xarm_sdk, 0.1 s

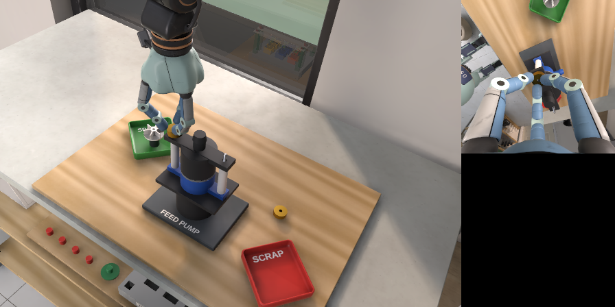R 451 -117 209, 1 0 -100, 50 -87 1, 12, tips 0 -17 147, 10 7 145, -12 5 145. Camera -19 -392 689, 67 24 -71, 41 -91 9
arm.set_servo_cartesian([450.8, -116.9, 209.0, 179.5, -0.5, 30.1])
arm.set_gripper_position(73)
arm.move_thumb(0.0, -17.1, 147.2)
arm.move_index(10.5, 7.1, 145.0)
arm.move_middle(-11.7, 4.6, 144.9)

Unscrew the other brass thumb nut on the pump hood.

arm.set_servo_cartesian([452.0, -118.9, 203.9, 179.4, 0.0, 60.1])
arm.set_gripper_position(192)
arm.move_thumb(0.0, -16.8, 147.1)
arm.move_index(22.6, 11.1, 149.7)
arm.move_middle(-23.7, 18.7, 150.9)
